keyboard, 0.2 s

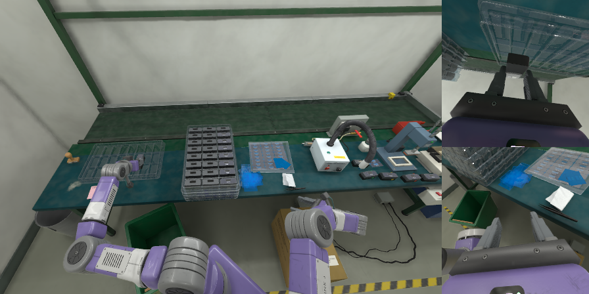R 354 814 361, -60 57 56, 69 0 73, 62. L -444 785 587, -2 67 74, -100 0 -4, 39. Camera 909, 0 75 66, 100 0 0

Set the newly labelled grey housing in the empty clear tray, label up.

L> a3 f23 w1 q1 x6
